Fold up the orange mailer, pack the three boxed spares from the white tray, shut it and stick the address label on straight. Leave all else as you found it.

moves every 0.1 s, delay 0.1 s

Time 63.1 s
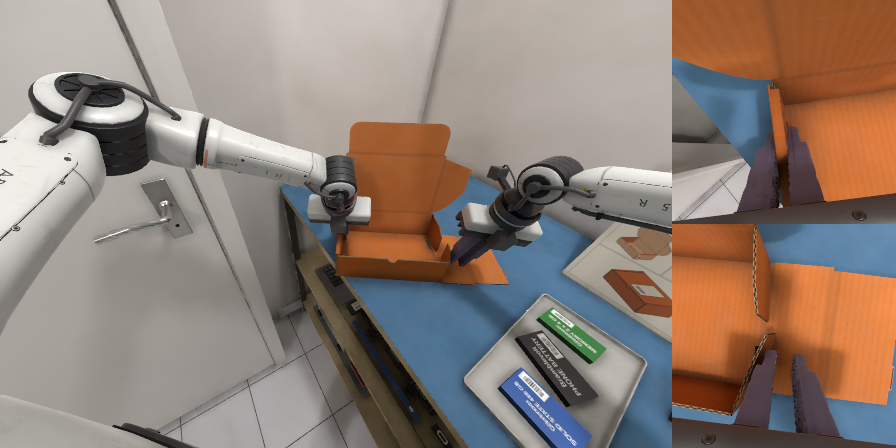C542 R567613345488597521599514490018e606527266 L503616368504591541600500491009e435525317

R471500504496499498500e475497519
R470500498496500498500e479494513
R475500493498500499500e487494508
R480501489499500500500e494494503
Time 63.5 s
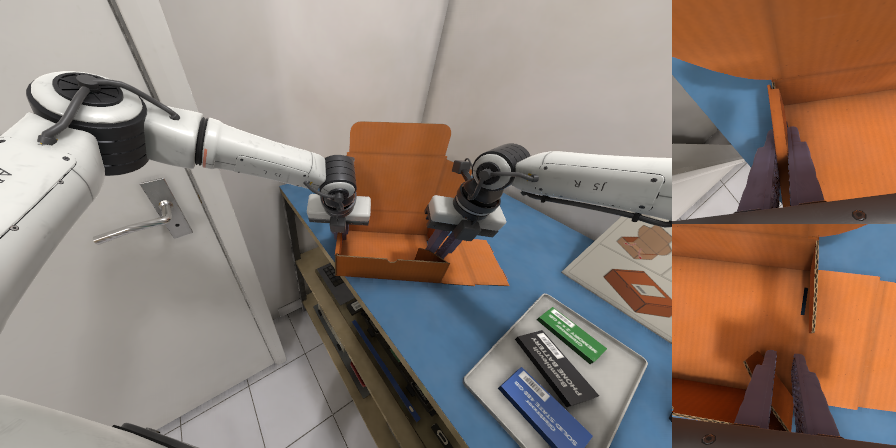C542 R553613344491598516599511490018e597525272 L503616368504591541599500490009e435525317

R485501487499500500500e499497500 L501502500
R489501488e501498499
R494501493
R499498498
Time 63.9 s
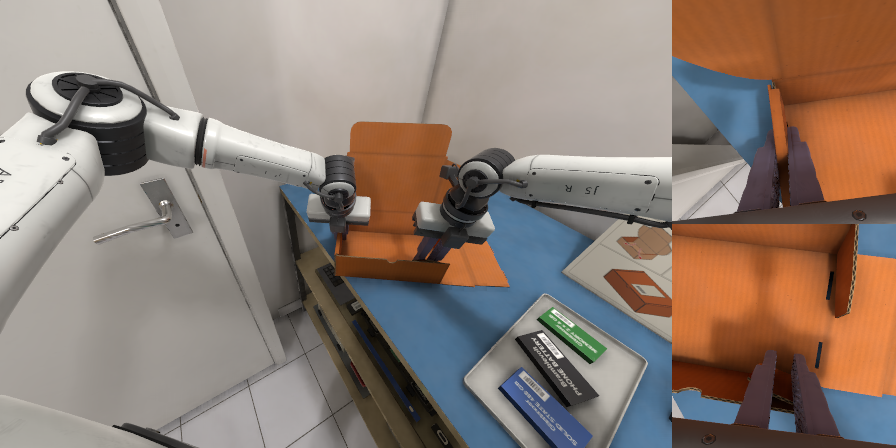C542 R549613341491598515599510490018e597524272 L503616368504591541599500490009e435525318

R502483497
R503467495
R504461495
R505461495
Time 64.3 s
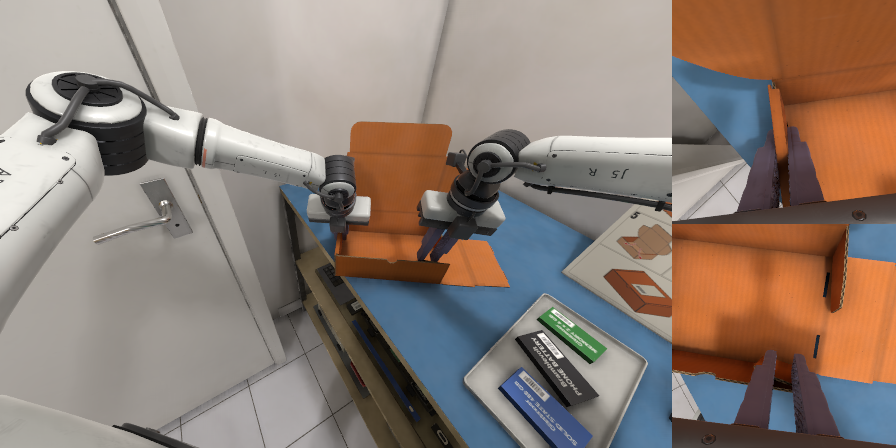C542 R550599338491598515599511490018e599518269 L503616368504591541599500490009e435525318

R506459497 L500502501499500495500
R510458500500500501500 L499502501498500490500
R520463502501500502500 L497502501498500484500
R530470502502500503500 L497502501497499481500
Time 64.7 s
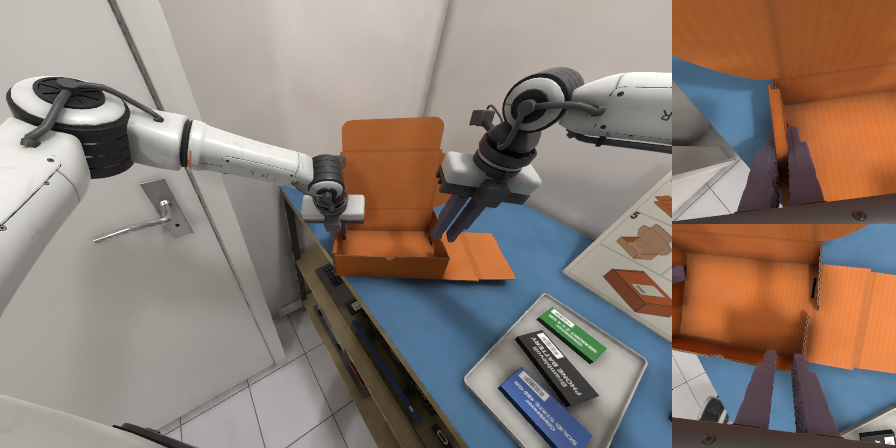C542 R556583338490598516599512490018e603511264 L502616368518590539598485490009e425527317

R537475503502500504500e518496481 L497502501497499481500
R539478505503500504500 L496502500498500482500
R540481507503501505500 L497502500498499486500
R541485508504501505500 L498502501498499492500
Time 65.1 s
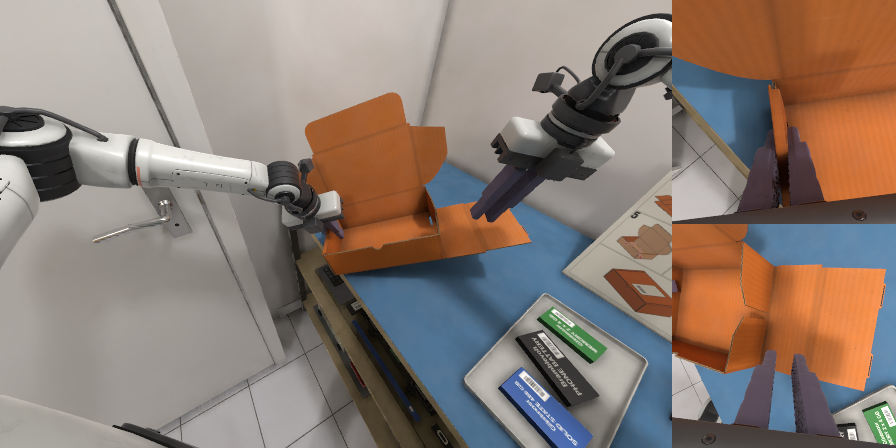C542 R575571340482596522597521490018e611511256 L501616368542583537590458491009e410532313

R543493512505501505500 L500502500499500497500
R542499515505501505500
R540505519506502506500
R539510521507502506500
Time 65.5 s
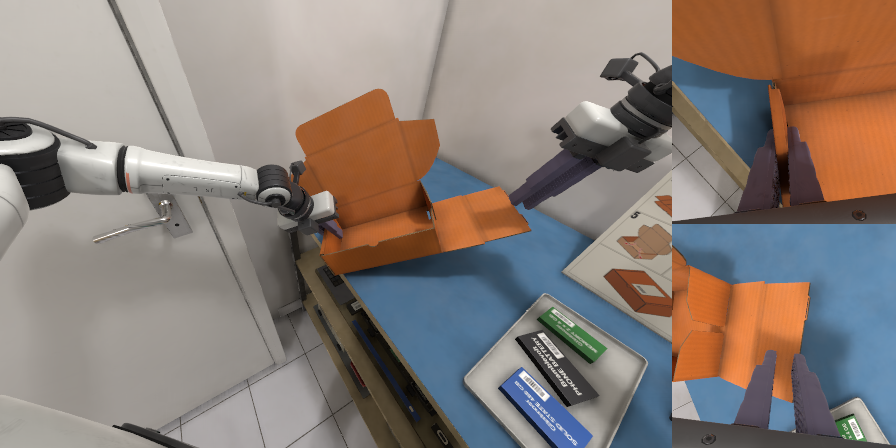C542 R591571346475592529595529491018e616517253 L501616368544582537590457491009e408533312

R540509521507502506500
R538506518506502506500
R522503511
R507501504501501501500
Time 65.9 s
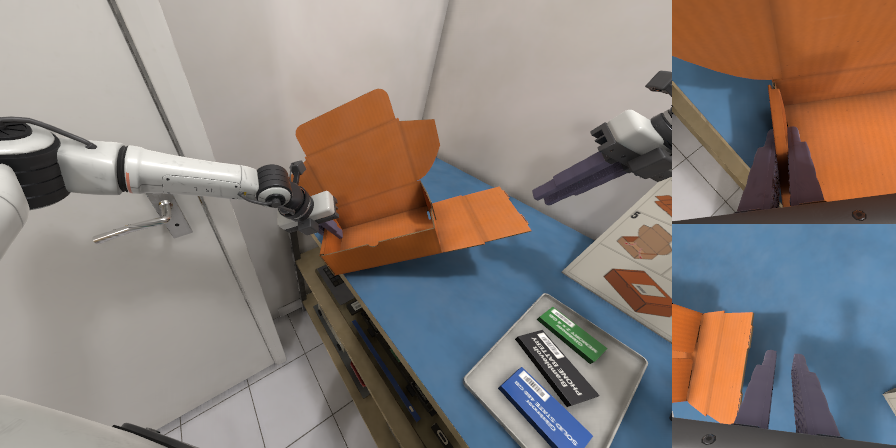C542 R606574354468587537592538491018e615523255 L501616368543582537590457491009e408533312

R500500501
hold
R500503501500500499532
R496512505
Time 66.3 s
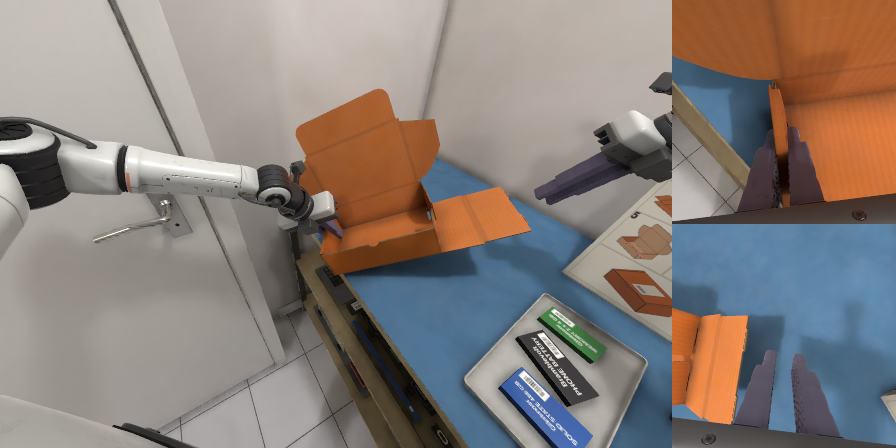C542 R606574354468587537592538491018e616523255 L501616368543582537590457491009e408533312

R491523510
R490527513
R490526511
R488519507
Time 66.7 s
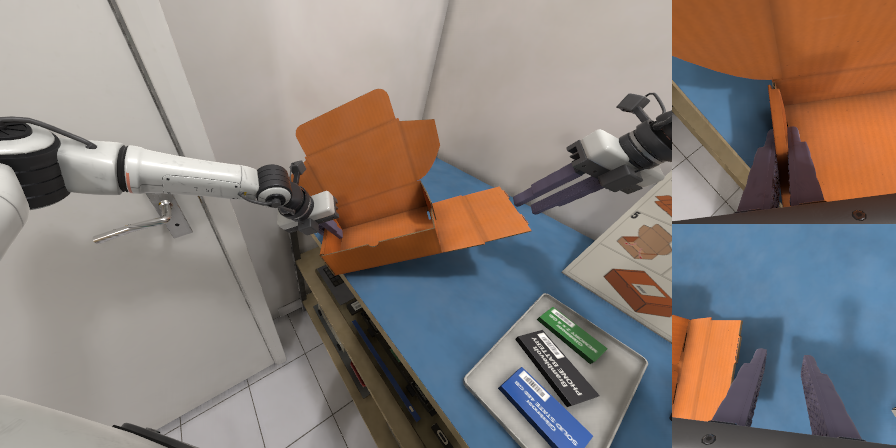C542 R602585358468587537592537491050e613528259 L501616368543582537590457491009e408533312

R486510504
R487501502500500501500 L501502500499500502500
R490494501500500502500 L501501501500500504500
R490491501500500502500e499493499 L502502500500500505500
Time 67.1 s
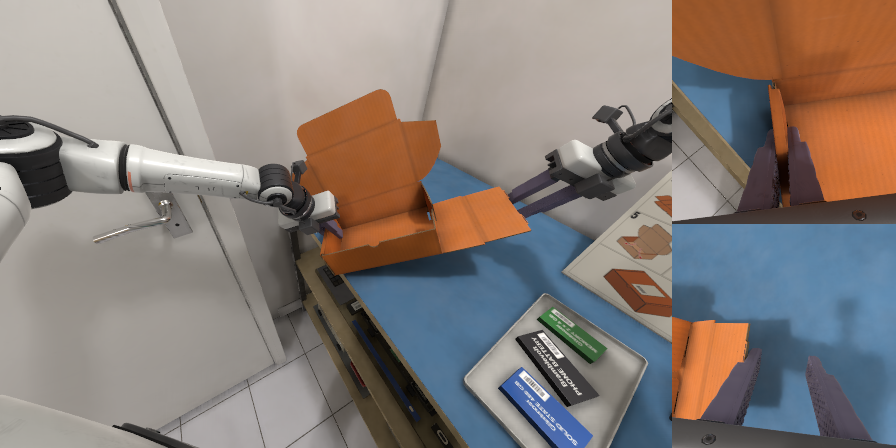C542 R596586359467587537592539491050e613529260 L501616368540584537591461491009e410533313

R489492501500500502500 L502501500500500505500
R487494502500500503500 L502502500500500506500
R486497502500500503500 L502502500500500506500e513492504
R485499501500500503500 L502502500500500506500
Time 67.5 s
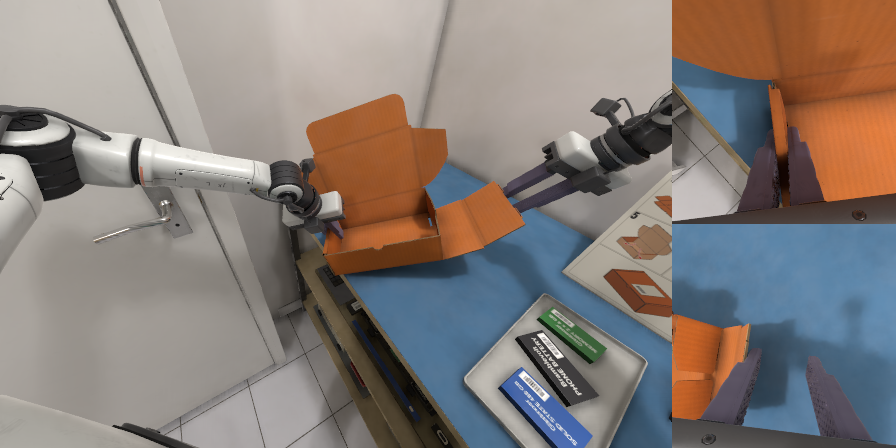C542 R592584360464585537590542490050e613527260 L501616368533586538594468491009e414530314

R485501501501500502500 L502502500500500506500
R486507502 L503502500500500508500
R487512502502500500500 L503502500500500510500
R486513502502501501500 L503502500500500509500
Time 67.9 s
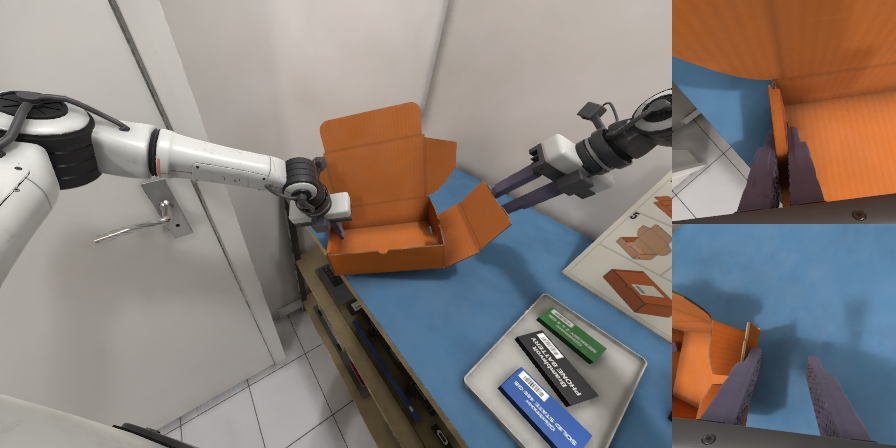C542 R585587361463584540589544491050e613528259 L502616368520590539598482490009e422527316

R484512502502501503500 L503502500500500508500
R478513503503501506500 L503503500500500507500
R474515503503501507500 L503503500500500507500
R472517503502501507500 L502503500500500506500
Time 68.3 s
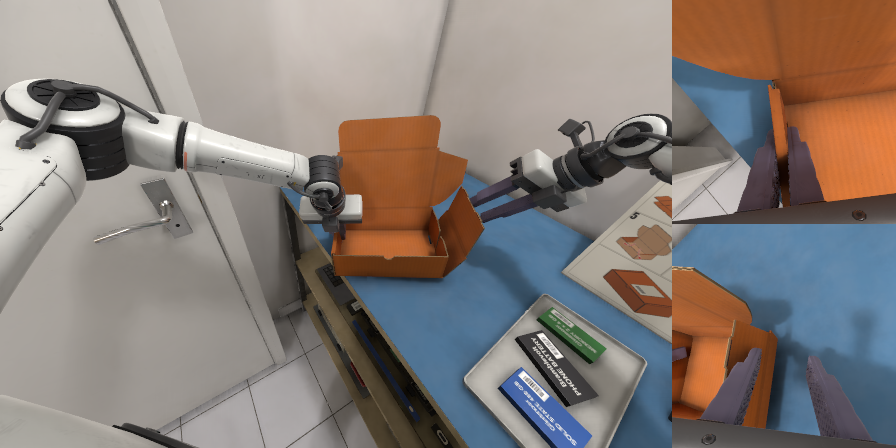C542 R576592361457579543586551491050e615532258 L502616368510591540599494490009e430526317

R470517504502501506500 L502502500500500505500
R470516504502501504500 L502502500499500503500
R472515503503501503500 L502502500499500501500
R474517502502501501500
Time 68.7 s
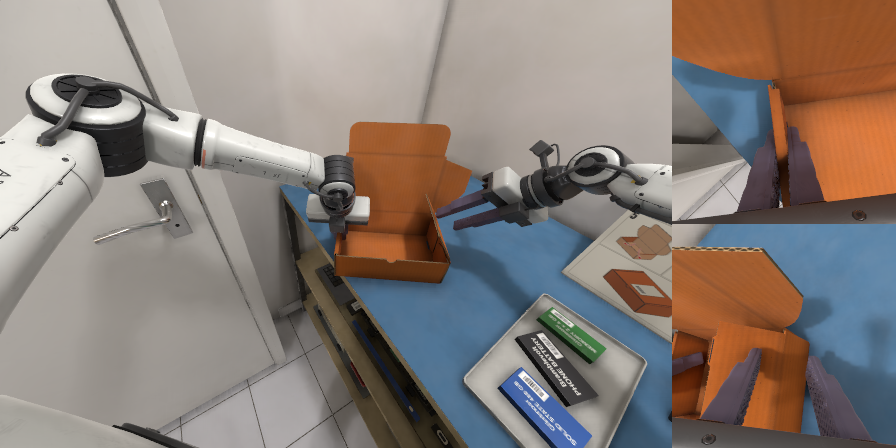C542 R564599363453574547582557492050e614537259 L502616368504591541600500490009e434525318

R477517502501501499500
R484514501500500490500e488485512 L502502500499500500500
R492511501498500481500
R493510500497499477500
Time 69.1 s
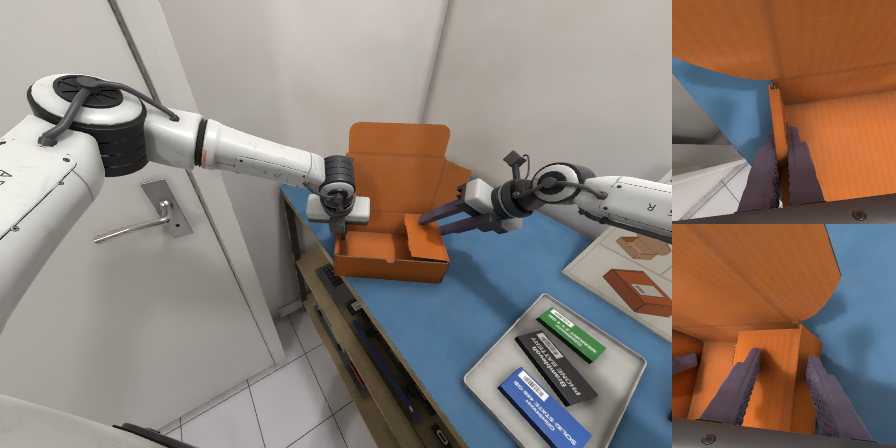C542 R558603364465580548589544491051e609530264 L502616368503591541600501490009e434525318

R495510500497499476500
R500513500496500476500
R504516500496500478500
R509518500497500485500
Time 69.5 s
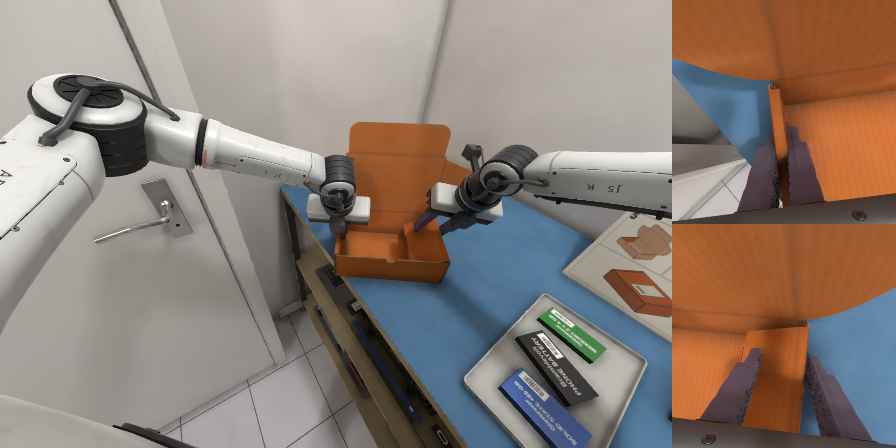C542 R558609363498590544599507490050e595520273 L503616368504591541600500490009e435525318

R513518501497500492500
R513518502497500496500
R511517502497500497500
R508511501
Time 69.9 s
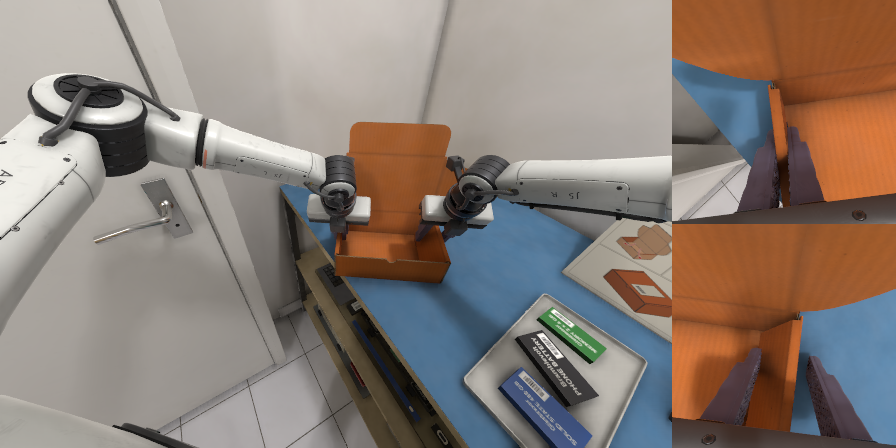C542 R562616363503592540600501490050e592524275 L503616368504591541600500490009e435525318

hold
R502500500500500499500
hold
R501500501500500499460
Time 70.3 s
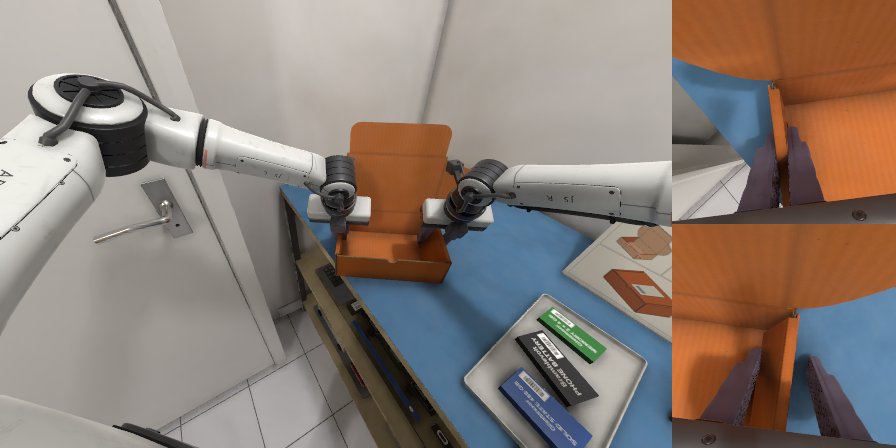C542 R562616363504591540600500490050e592524275 L503616368504591541600500490009e435525318

R501500501500500500460
R501499501500500500460
hold
hold
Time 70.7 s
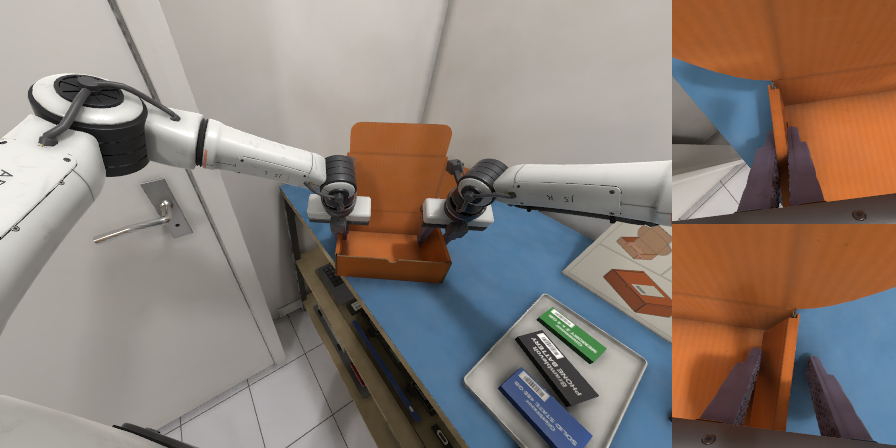C542 R561616364503591540600501491028e592524275 L504616368504591541600500490009e435525318

R503499500500501499463
R504499500
hold
R499499501
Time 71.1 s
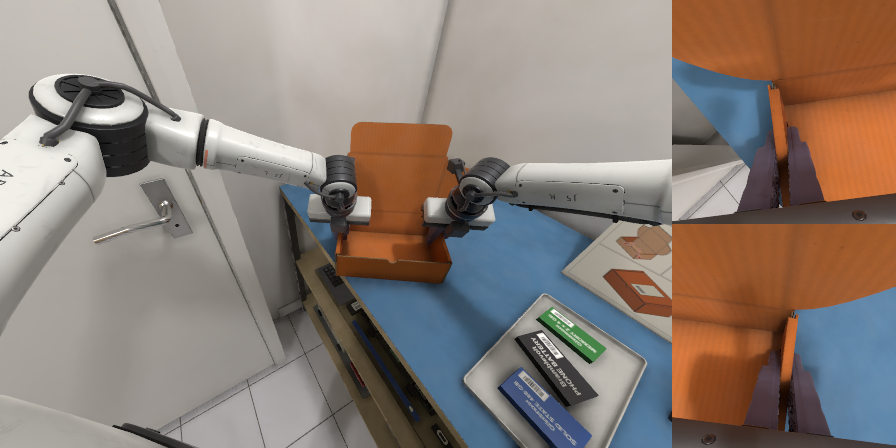C542 R563615363504592540599500490009e592524275 L503616368504591541599500490009e435525318

R499499501
R499499501
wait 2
L499502500499500500519
hold
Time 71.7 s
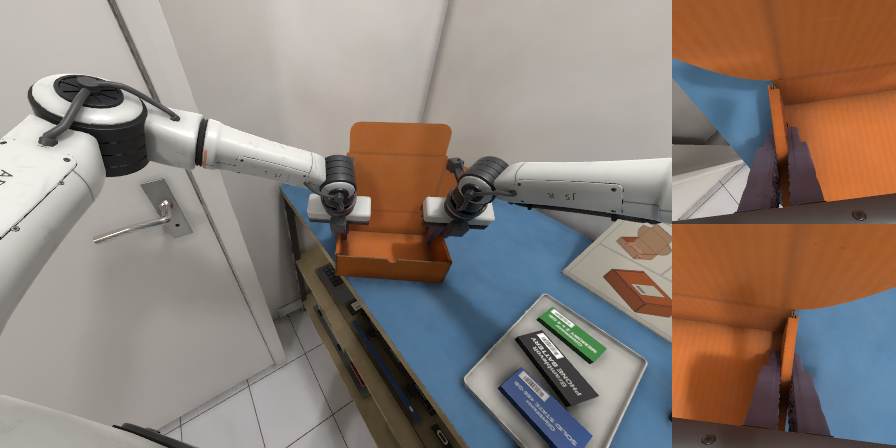C542 R563615363504592540600500490009e591524275 L503616368504591541600500490009e434525318

hold
hold
L501501500
hold
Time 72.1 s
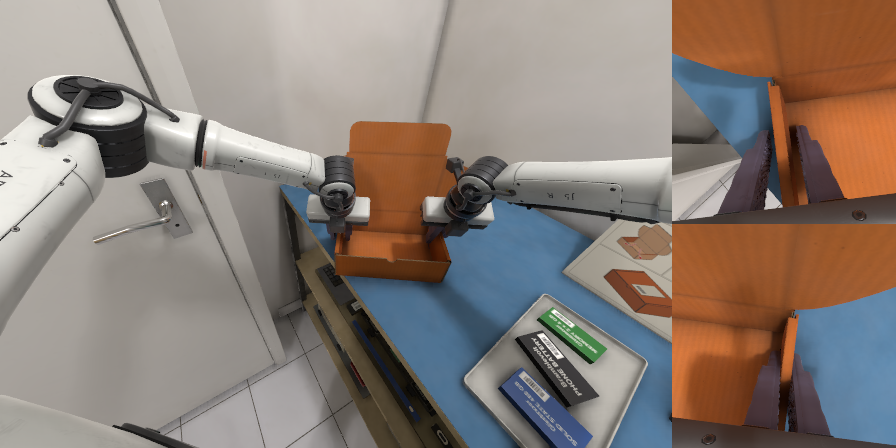C542 R562615363504591540599500490009e591523275 L503617368504591540600500490028e435525317

L500497498
L499483493
L499467487
L499461483e492474493
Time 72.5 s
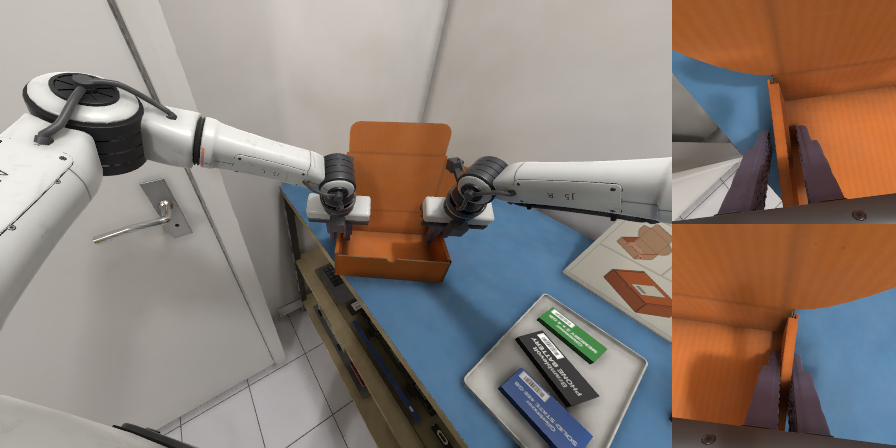C542 R562615363504591540599500490009e591523275 L503612365504591540599500490028e432521316

L498464484e493477493
L499479490
L500494497
L500500500
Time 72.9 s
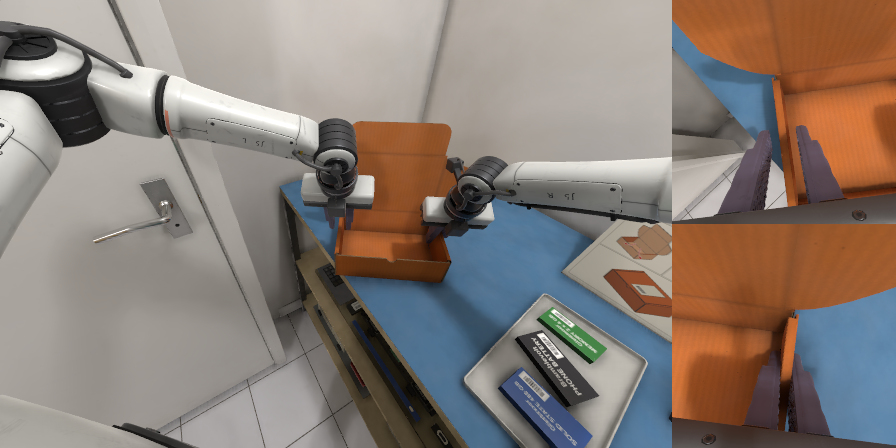C542 R563615364504591540599500490009e591523275 L502599360504591540599500490028e430515315

hold
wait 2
L500500499
L499499499
L499499499
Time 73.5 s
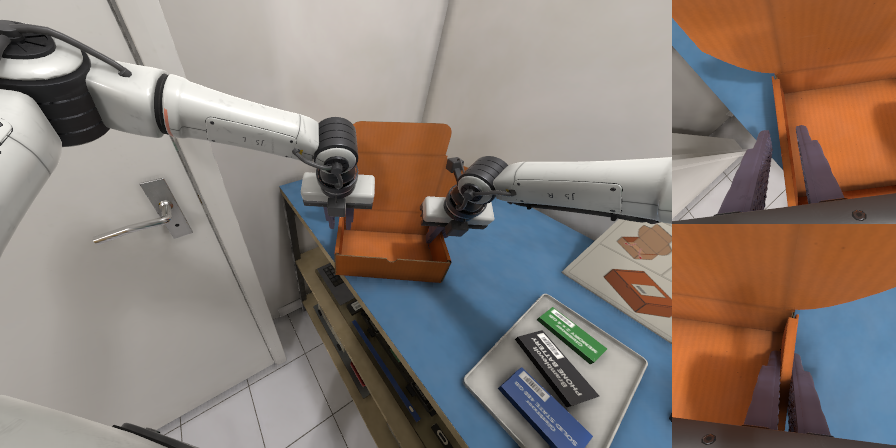C542 R562615363504591540599500490009e591523275 L502599360504591540600500490028e430515314

hold
hold
R499501492500501500500 L515496486502501497472
R497501484500503500500e509497494 L530492471504503493500
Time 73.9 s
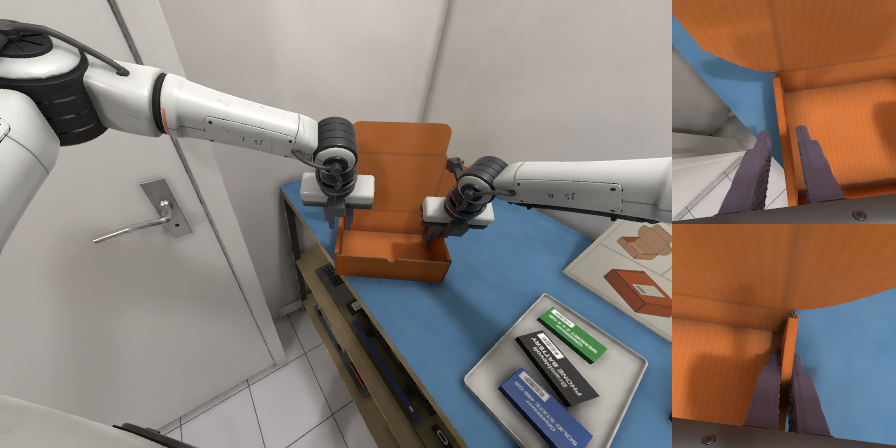C542 R562615363504591540599500489009e592523275 L503599359505591541600499490028e430514314

R496500478500504500500 L535491462505504491500
R495500477500504500500 L533494459504504491500
R496500479500503500500 L531498459504503491500e514496500
R497500482499503500500e507497495 L533500461504503490500e518498501
